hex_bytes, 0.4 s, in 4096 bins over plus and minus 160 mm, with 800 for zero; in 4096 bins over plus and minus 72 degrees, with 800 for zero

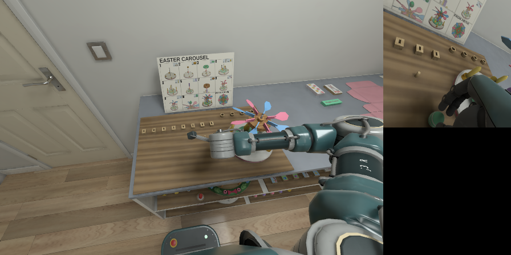R 112 551 318, 1 100 0, 36 0 93, 16, tips 15 31 125, 24 62 126, 6 62 125, -10 40 66, -21 39 59. Base. Camera 618, 0 79 62, 100 0 0

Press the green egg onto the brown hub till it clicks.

7EB82382C80080080097180077F80080088280080088F800800800800800800800800800800
